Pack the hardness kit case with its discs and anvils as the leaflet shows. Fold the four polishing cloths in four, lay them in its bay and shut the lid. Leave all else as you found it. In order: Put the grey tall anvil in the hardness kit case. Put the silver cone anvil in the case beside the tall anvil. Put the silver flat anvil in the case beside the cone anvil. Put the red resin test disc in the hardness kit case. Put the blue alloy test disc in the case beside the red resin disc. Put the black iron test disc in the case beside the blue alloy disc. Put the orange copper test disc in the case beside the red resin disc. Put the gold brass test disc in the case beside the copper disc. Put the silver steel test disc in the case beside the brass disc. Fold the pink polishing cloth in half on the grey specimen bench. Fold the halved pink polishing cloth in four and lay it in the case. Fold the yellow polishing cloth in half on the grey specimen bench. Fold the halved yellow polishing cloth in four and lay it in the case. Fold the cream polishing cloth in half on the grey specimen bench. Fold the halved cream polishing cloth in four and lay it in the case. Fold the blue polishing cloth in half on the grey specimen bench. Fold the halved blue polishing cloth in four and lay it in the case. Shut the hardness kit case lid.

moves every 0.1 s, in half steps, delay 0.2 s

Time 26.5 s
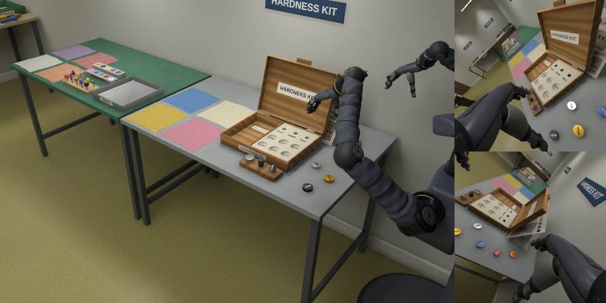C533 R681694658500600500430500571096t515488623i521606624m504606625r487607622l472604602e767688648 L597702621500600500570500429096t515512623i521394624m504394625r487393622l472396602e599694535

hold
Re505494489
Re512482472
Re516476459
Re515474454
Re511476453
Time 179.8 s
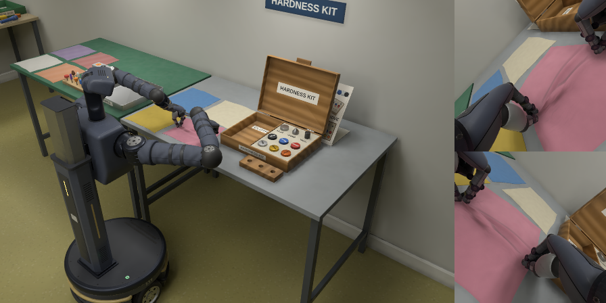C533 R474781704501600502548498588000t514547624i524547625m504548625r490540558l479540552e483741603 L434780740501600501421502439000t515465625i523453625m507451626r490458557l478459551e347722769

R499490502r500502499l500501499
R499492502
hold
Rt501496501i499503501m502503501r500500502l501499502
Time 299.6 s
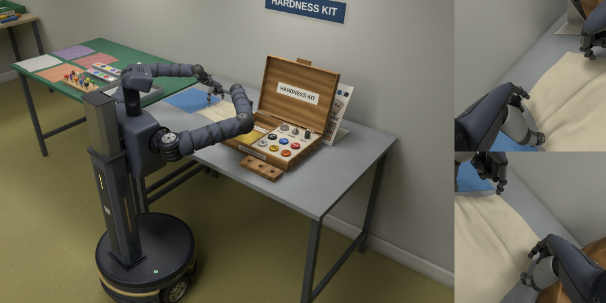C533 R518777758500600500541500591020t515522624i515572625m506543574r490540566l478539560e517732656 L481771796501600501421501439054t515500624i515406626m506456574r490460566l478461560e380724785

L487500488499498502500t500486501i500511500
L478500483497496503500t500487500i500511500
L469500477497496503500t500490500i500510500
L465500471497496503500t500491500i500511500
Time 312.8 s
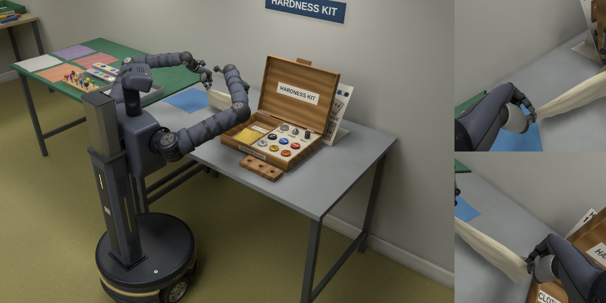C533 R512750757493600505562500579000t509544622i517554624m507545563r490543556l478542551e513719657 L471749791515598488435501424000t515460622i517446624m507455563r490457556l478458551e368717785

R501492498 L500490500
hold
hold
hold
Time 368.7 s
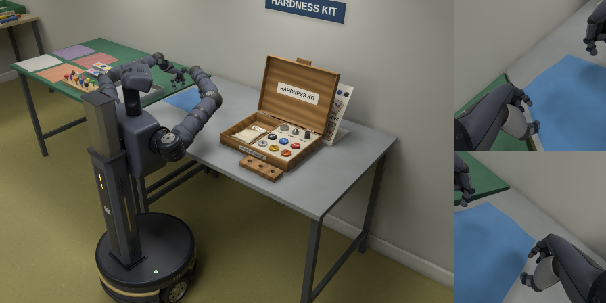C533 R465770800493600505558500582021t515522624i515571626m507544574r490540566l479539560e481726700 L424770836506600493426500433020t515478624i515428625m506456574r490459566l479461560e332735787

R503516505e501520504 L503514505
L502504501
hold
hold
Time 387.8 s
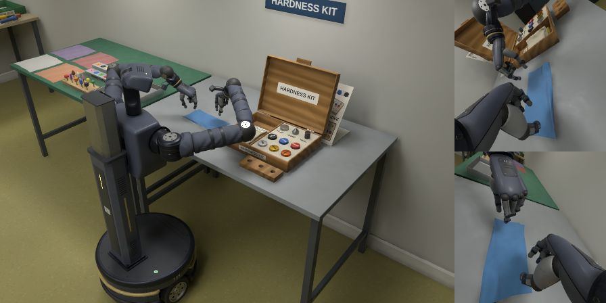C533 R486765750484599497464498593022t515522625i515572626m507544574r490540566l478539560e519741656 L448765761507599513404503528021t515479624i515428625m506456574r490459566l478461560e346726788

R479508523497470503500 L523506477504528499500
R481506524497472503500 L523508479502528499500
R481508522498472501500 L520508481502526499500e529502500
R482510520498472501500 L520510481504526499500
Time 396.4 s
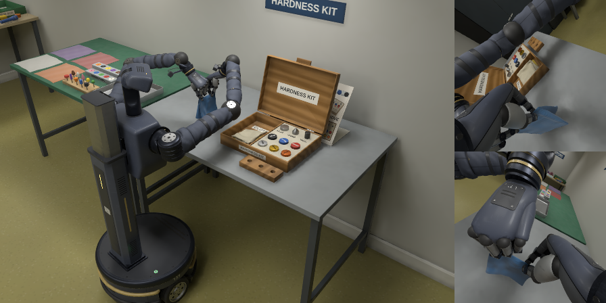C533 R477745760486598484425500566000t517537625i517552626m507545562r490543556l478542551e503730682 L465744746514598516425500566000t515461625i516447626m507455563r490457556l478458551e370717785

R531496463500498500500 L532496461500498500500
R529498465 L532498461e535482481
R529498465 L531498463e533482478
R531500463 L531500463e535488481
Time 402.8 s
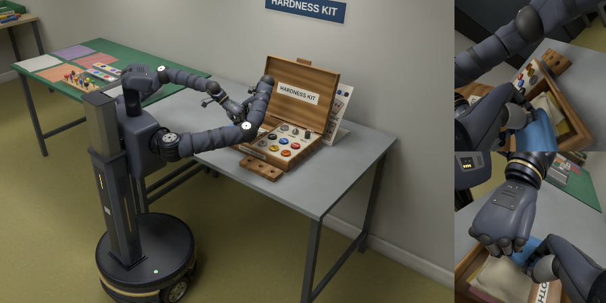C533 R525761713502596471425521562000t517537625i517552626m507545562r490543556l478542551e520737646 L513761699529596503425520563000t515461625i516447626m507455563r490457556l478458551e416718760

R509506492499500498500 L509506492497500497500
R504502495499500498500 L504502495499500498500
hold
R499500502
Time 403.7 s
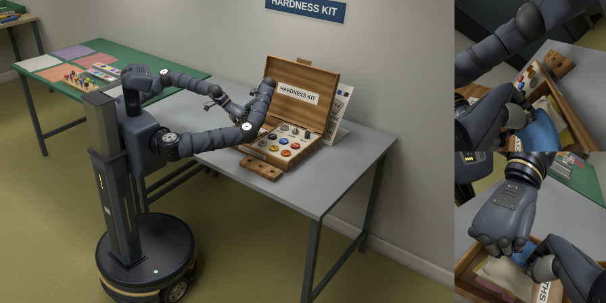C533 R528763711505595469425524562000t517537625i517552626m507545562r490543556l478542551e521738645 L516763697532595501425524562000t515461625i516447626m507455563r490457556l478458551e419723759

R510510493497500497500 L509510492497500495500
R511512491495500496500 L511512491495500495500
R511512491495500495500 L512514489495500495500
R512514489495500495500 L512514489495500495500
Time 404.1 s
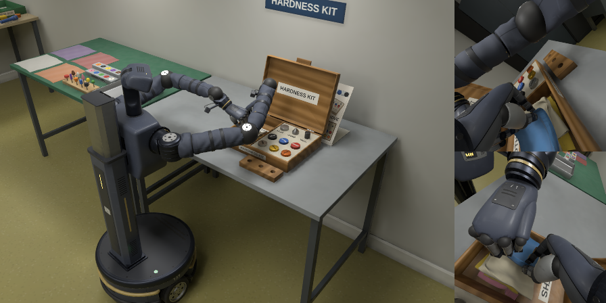C533 R530765709507594467426527561000t517537625i517552626m507545562r490543556l478542551e521738644 L518764695534594499426527562000t515461625i516447626m507455563r490457556l478458551e420724758

R512514489495500495500 L512514487495500495500e509524498
R513514489495500495500 L512514489495500495500e511530499
R513514489495500495500 L511514491495500495500e508532500
R511512491497500495500 L511512491495500495500
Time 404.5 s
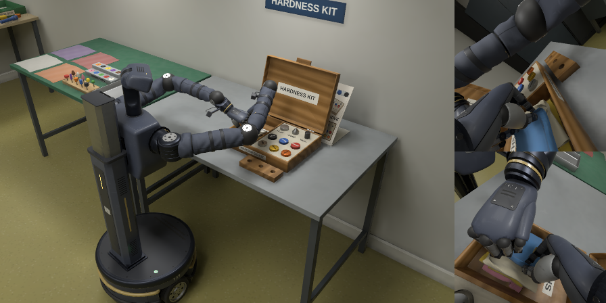C533 R533768707511593464427532560000t517537625i517552626m507545562r490543556l478542551e521739643 L521768692537593496427532561000t515461625i516447626m507455563r490457556l478458551e422728758

R509510492497498495500 L509512490497500495500
R506508493497498495500 L506510493497500497500
R504506495497500497500 L505506495497500497500
R502504499
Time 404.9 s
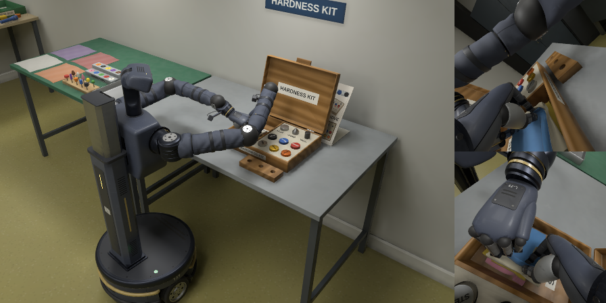C533 R536770705514591461428536559000t517537625i517552626m507545562r490543556l478542551e521740642 L523770690541591493428536560000t515461625i516447626m507455563r490457556l478458551e423733757

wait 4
Ri504477490
R500498500t500515494i503485494m500499503r500499502l500499501 Lt502483493i503516493m500500503r500501502l500501501
Rt498502498i500502499m500498507r500499504l501498505 Lt501499498i500497500m500501506r500501503l501501503
Rt497493499i497514500m500499506r500497507l500499506 Lt500510499i499490499m500501510r500502508l501502507
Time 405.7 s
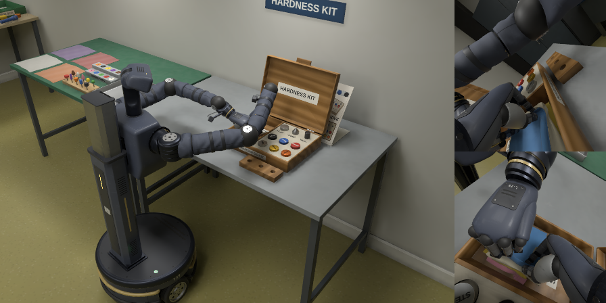C533 R536771704515591460428537559000t518536625i517551626m507545563r490543556l478542551e521740642 L524771690541591492429538559000t515461625i516447626m507455563r490457556l478458551e424734757

Rt496491500i496516500m500499508r500498507l501499507 L500498500t500512500i499488499m500501508r500502507l500501504
Rt498490501i497513500m500500506r500499505 Lt500511500i499489499m500501504
Rt499496501i498504500 Lt500505500i499495500m500500502r500501503l500500502
Rt500499500i499500500r500500502 Lt500501500r500500502
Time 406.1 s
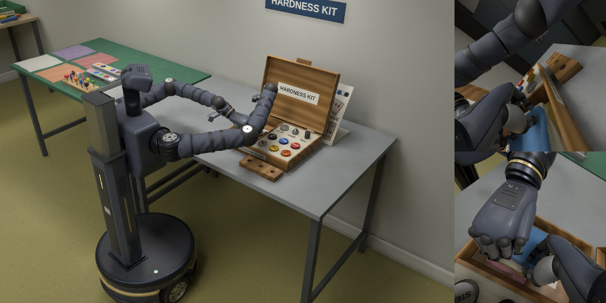C533 R536771704515591460428538559009t515530624i516565626m507543572r490540564l478540558e521740642 L524771690542591492429538559008t515470624i516436625m507457573r490459564l478460557e424734757

Rr500500501 Li500501500
R500498500 Li500501500l501500501
R500496500e499490498 L500496500
R500494500e499484498
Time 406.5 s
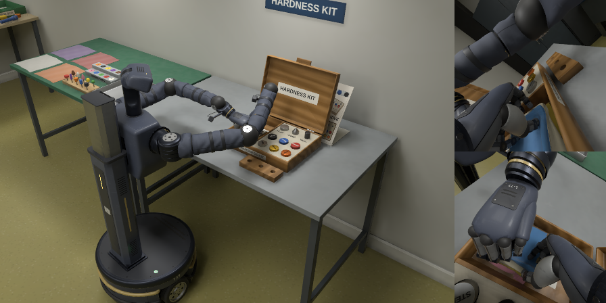C533 R536771704515591460428538559013t515528624i515566626m507543574r490540566l479539559e521740642 L524771690542591492429538559012t515473624i515434625m507457574r490460566l478460558e424734757

R498494499e500486500 L498494499l500501501
R498494499 L498494499
R500496500
R500496500 L499496502
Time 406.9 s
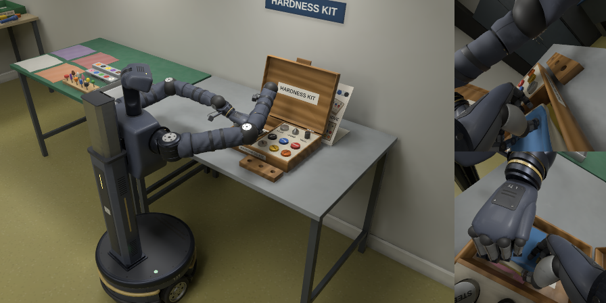C533 R536770704515591460428538559012t515528624i515566626m507543574r490540566l479539559e521737642 L524770690542591492429538559012t515472624i515434625m507457574r490460566l479461559e424734757

R499496502 L499496502
R499496502 L500496500
R500496500
hold
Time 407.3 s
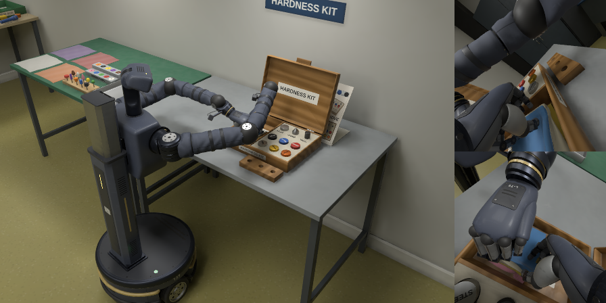C533 R536769704515591460428538559012t515528624i515566626m507543574r490540566l479539559e521737642 L524769690542591492429538559012t515472624i515434625m507457574r490460566l479461560e424733757

hold
hold
R498492501502500501500 L498490499502500501500
R498484501503500503500 L498482501503500503500
R496472501503500505500 L495472503505500505500
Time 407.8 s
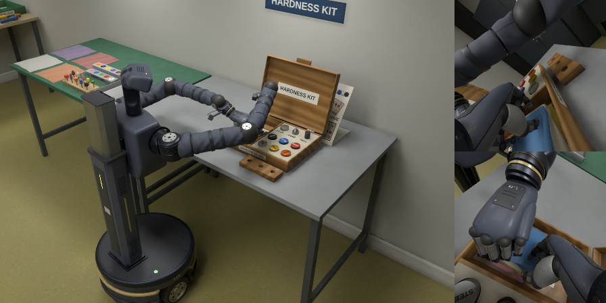C533 R536769704515591460428538559012t515528624i515566626m507543574r490540566l479539559e521737642 L524769690542591492429538559012t515472624i515434625m507457574r490460566l479461560e424733757

R495464505505500505500 L493464504505500505500
R489462509507500506500e495476503 L485462510506500508500
R484462514508500509500e495472505 L477462516506498508500
R480466517508502509500e496482507 L469466520507498510500
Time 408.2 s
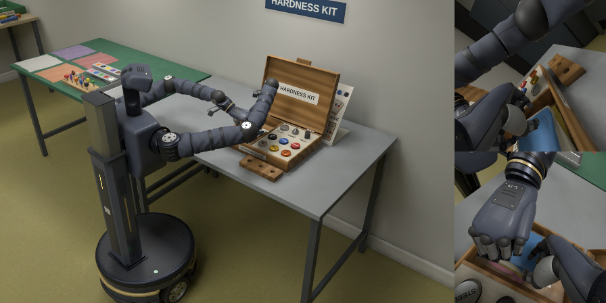C533 R535763705512592463427534560012t515528624i515566626m507543574r490540566l479539559e521735643 L523763691539592495428534560012t515472624i515434625m507457574r490460566l479461560e424730756

R478472519508502509500e496490505 L467470522507498510500
R478474519510502509500 L467474522507498510500
R478476519508502509500 L466476524507498510500
R478476519508502509500 L466476524507500510500e478472510
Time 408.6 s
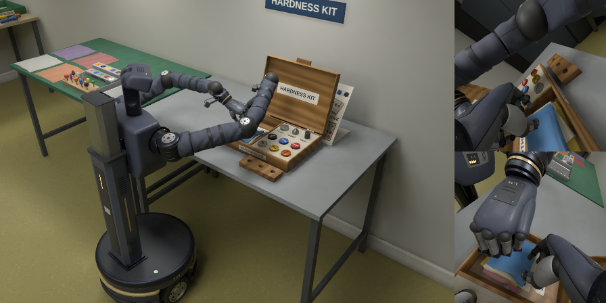C533 R530756709505595469426524563012t515528624i515566626m507543574r490540566l479539559e519730644 L516755696531595501424524561012t515472624i515434625m507457574r490460566l479461560e419722758

R477476521508502509500 L466476524505500510500
R478478519508502509500 L469476522505498510500
R481480515507502506500 L472480519506498508500
R487486511505502504500 L477486514505498505500
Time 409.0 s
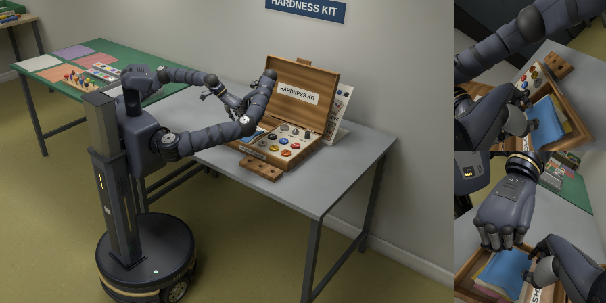C533 R526751713499597474426516565012t515528624i515566626m507543574r490540566l479539559e519730646 L509751700525597505423516561012t515472624i515434625m507457574r490460566l479461560e416718760

R490490507503500503500 L485490510503500505500
hold
hold
R500500500 L500500500
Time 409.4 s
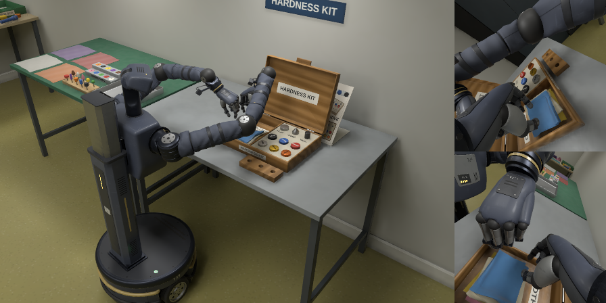C533 R522748716496598478426511566012t515528624i515566626m507543574r490540566l479539559e519729646 L504747704520598509421511561012t515472624i515434625m507457574r490460566l479461560e413715762

hold
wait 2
R500498500 L500498500
R500490500e501488498 L500490500e498486499
R500480500e501476496 L500478500e498474499
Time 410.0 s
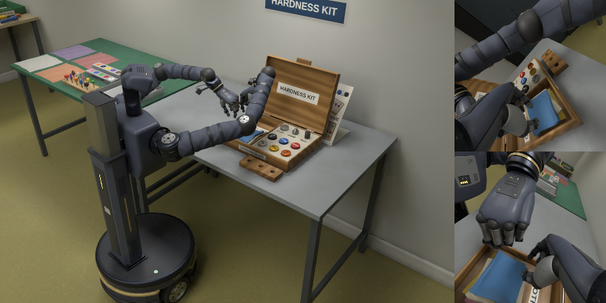C533 R522747716495598478426511566012t515528624i515566626m507543574r490540566l479539559e519729647 L504747704520598509421510561012t515472624i515434625m507457574r490460566l479461560e413715762

R498468499e501468496 L498468499e500466500
R498460499e501462498 L498462499e500462500
R500454500e500456500 L500454500e500458500
R500446500e499452502 L500446500e501454498
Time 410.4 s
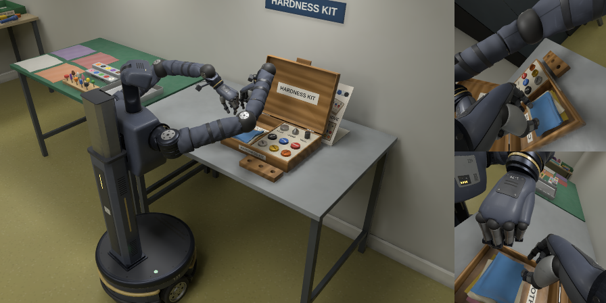C533 R522742716495598478426511566012t515528624i515566626m507543574r490540566l479539559e519725646 L504742704520598509422510561012t515472624i515434625m507457574r490460566l479461560e413710762

R500446500e499452502 L500448500e501452498
R500452500e500454500 L500452500e498452499
R500456500e501456498 L500456500e500456500
R500454500e500454500 L500454500e500456500
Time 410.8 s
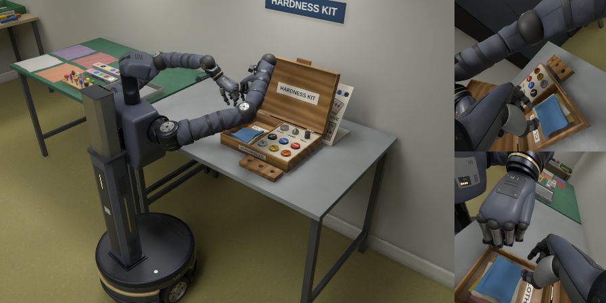C533 R522731716495598478426511566012t515528624i515566626m507543574r490540566l479539559e519715647 L504731704520598509421510561012t515472624i515434625m507457574r490460566l479461560e413700762

R500454500e500454500 L498454499e500456500
R498454499e500456500 L498454499e498454499
R498460499e501458498 L500460500e500458500
R500460500e501458498 L500460500e500460500
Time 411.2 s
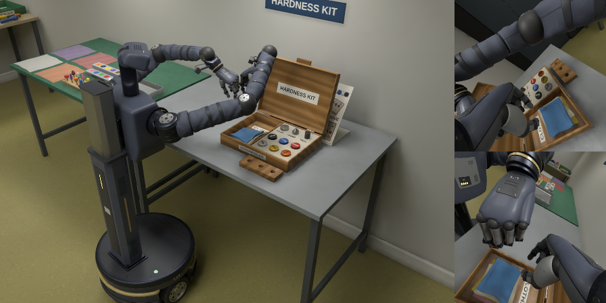C533 R522720716495598478426511566012t515528624i515566626m507543574r490540566l479539559e519702647 L504719704520598509422510561012t515472624i515434625m507457574r490460566l479461560e413688761

R500458500e500458500 L500458500e500458500
R500458500e500460500 L500456500e500458500
R500458500e500460500 L500458500e500458500
R500456500e500458500 L498458499e500458500
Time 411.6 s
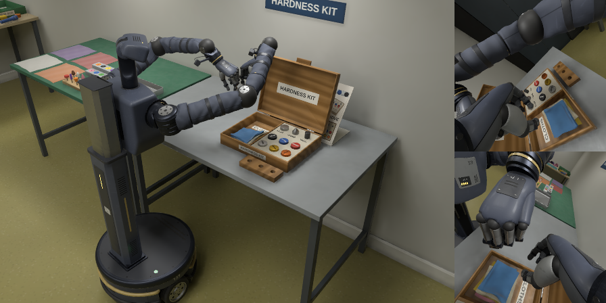C533 R522712716495598478426511566012t515528624i515566626m507543574r490540566l479539559e519695647 L504711704520598509421510561012t515472624i515434625m507457574r490460566l479461560e413681761

R500458500e500458500 L498458499e500458500
R498460501e501458498 L500460500e500458500
R498458501e501458498 L500458500e500458500
R500458500e501458498 L500458500e500458500
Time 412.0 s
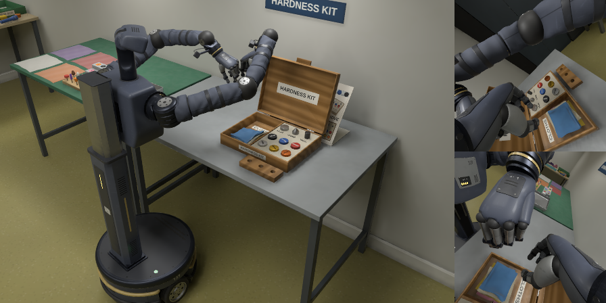C533 R522702716495598478426511566012t515528624i515566626m507543574r490540566l479539559e519686647 L504702704520598509421510561012t515472624i515434625m507457574r490460566l479461560e413672761

R500462500e501460496 L500462500e499460502
R500472500e502466494 L500472500e499464502
R500482500e501478496 L500482500e499476502
hold
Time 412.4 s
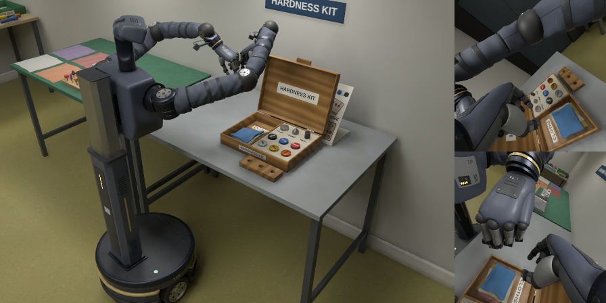C533 R522694716495598478426511566012t515528624i515566626m507543574r490540566l479539559e519677647 L504694704520598509422510561012t515472624i515434625m507457574r490460566l479461560e413663762

hold
hold
hold
hold
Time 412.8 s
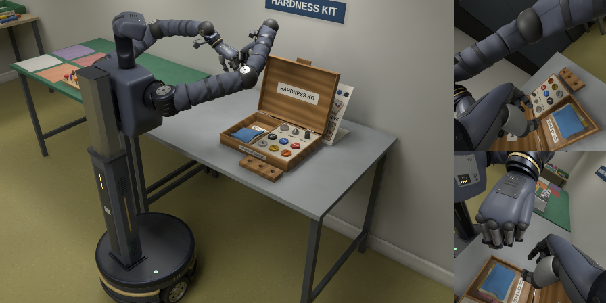C533 R522693716495598478426511566012t515528624i515566626m507543574r490540566l479539559e519674646 L504692704520598509421510561012t515472624i515434625m507457574r490460566l479461560e413660762

R504498501502504501500t500504500i501496500 L493498504500498500500
R510496503504510501500t500505499i501494499 L485500508
R517496505506516500500t500502500i500497500 L477500514
R523494507508520500500t500505499i500494498m499500500 L470500518500498500500
R527494508508526500500t501510497i502489496m500500497r500500497l500500498 L464500523499496502500
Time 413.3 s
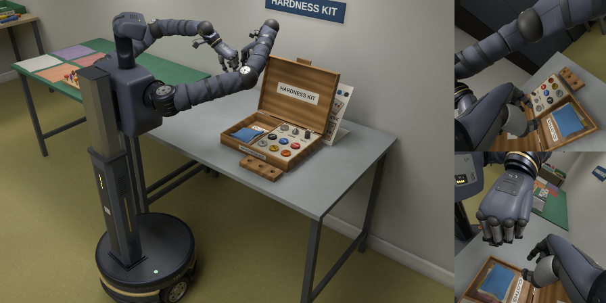C533 R523692716494598480428510569008t515530624i516563625m507543574r490540566l479539559e519674646 L502692705520598509421510560012t515472624i515434625m507457574r490460566l479461560e411659763

R531494509508528500500t500501500i500498500m499500500r499500500l500499500 L461500526
R531494509511528499500t500502500i500498500m500500499r500500499l500500499 L459498526499498502500
R531492509511528499500t499494502i498507502m500500502r500500502l500500501 L459500526499496502500e462494524
R531492509510530501500 L460500524e460492522
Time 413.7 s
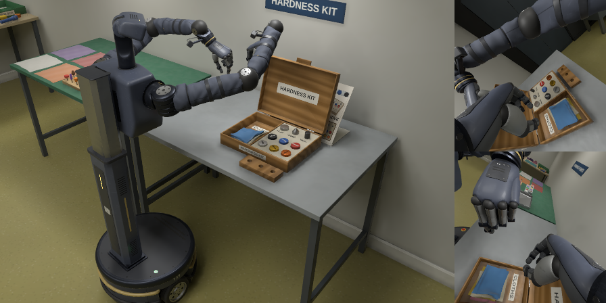C533 R530691719490599488444504583000t516536623i516556624m506543573r490540565l478539559e520675642 L494693710519598509420510559012t515472624i515434625m507457574r490460566l479461560e403660770

R531492509510530501500i499505501r500500501 L460500524500498500500
R533494509511528499500 L461500526501496502500
R534494512511528499500e501496482 L463500527
R532494511509528498500 L464500525499498502500
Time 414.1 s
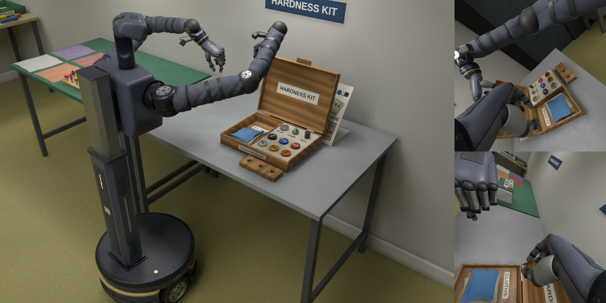C533 R537690721489599499463497593006t515532624i515561625m506543575r490540566l478539559e520676638 L485693716518598509418510557012t515472624i515434625m507457574r490460566l479461560e394659775

R532492511509528498500 L466500524499496502500
R532492513506528493500 L469500522499496502500
R529494515503528488500 L471500521499496502500
R527494514502528486500 L474502520499496502500
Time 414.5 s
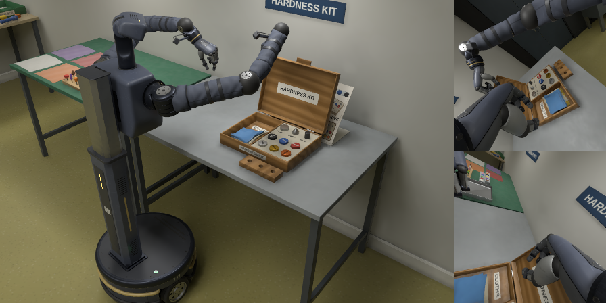C533 R543689724490599506481492598006t515532624i515561625m506543575r490540566l478539559e520675636 L478693720517598510417509555012t515472624i515434625m507457574r490460566l479461560e389659779

R529494515500528485500 L474502520
R530494517500528485500 L476500520499496502500
R530494519500528485500 L476500520
R530494517502526486500 L476500520499496502500e471498508
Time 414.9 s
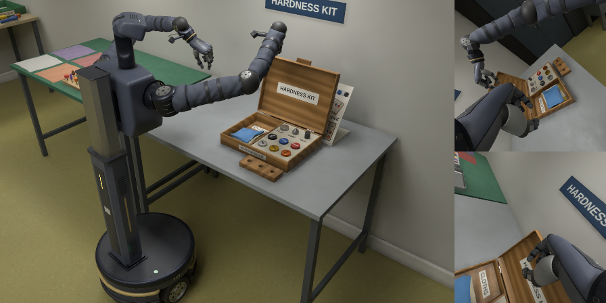C533 R550687727501600509502491600006t515532624i515561625m506543575r490540566l478539559e520674635 L472693725516598510415508553012t515472624i515434625m507457574r490460566l479461560e382661782

R530494517501526488500 L476502520499496502500e471498506
R531494515499528487500 L478502519499496502500
R532494518500528485500e494480515 L477502521
R530496519502528486500 L477500521499498502500
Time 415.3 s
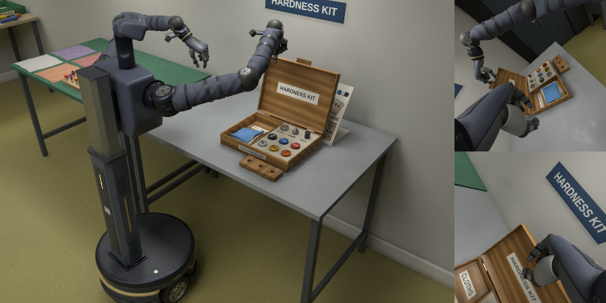C533 R558686731512599508521489597006t515532624i515561625m506543575r490540566l478539559e519671637 L467693729514598510414508550012t515472624i515434625m507457574r490460566l479461560e376661784

R529496516502528486500 L478500519499496502500
R529498516500526485500 L479500517501496502500
R530496517499526487500 L479502517501496502500
R537498523498518487500 L474502524499494504500
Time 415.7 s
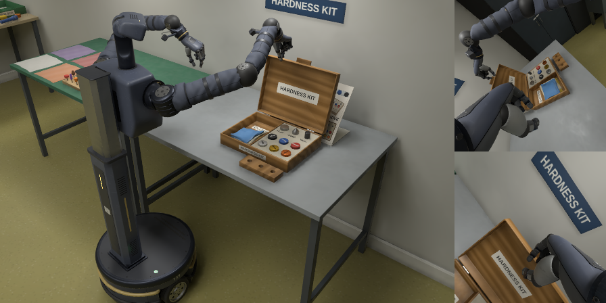C533 R565685735523597505540486591006t515532624i515561625m506543575r490540566l478539559e518668640 L462694733513599510412507548012t515472624i515434625m507457574r490460566l479461560e370662785

R548502530494510486500 L469502529498492506500
R553508534490502485500 L465502534498492506500
R554508536488498484500 L467502534498492506500
R553508534488498484500 L470502531498492506500e462500502
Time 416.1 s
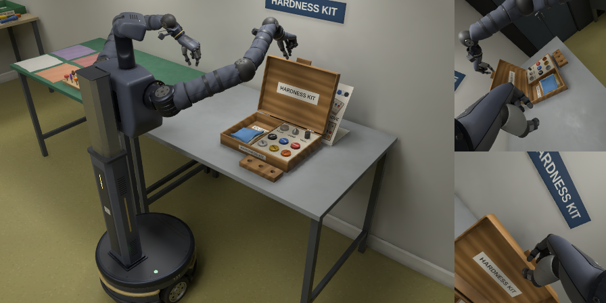C533 R575685740534594498551483585006t515532624i515561625m506543575r490540566l478539559e515667653 L455694739509599510410504543012t515472624i515434625m507457574r490460566l479461560e362664787

R548508530490498485500 L471502527501492504500e467498499
R535508523493498490500 L477500521501494502500
R523504515496498493500 L485500515499496502500
R512502508497498495500 L494500507499498502500
